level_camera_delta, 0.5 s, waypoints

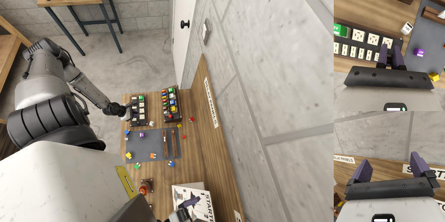R 117 513 -166, 83 -38 42, 38 -17 -91, 94. L -198 803 288, 58 81 11, 19 0 -98, 14. Base. Head 56 69. Camera 906, 0 93 36, 100 0 0

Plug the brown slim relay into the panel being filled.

R500500500 L484531526500511500495 B500500500 E499500
